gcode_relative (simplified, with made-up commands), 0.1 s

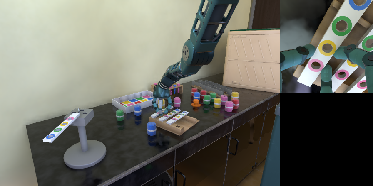R 533 -158 49, 0 0 -100, -98 -21 0, 30, tips 0 -28 152, 18 10 151, -18 10 150. Base. Camera -167 448 475, 79 -52 -32, -56 -83 -4

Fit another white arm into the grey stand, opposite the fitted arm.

G91 G1 X0.5 Y0.8 Z11.7 A0.0 B0.0 C0.0 S15.0
